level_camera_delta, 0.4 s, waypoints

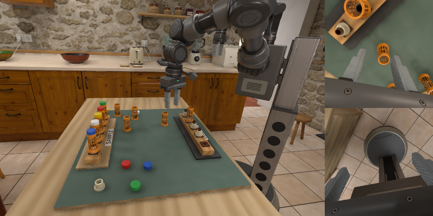R 361 79 1147, 0 100 0, 58 0 82, 110. L 53 259 676, 1 100 0, -71 1 -70, 45. Base. Camera 1222, 2 38 92, 100 -5 0

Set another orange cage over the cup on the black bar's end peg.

R501500500 L474521503500500501500 B500500500
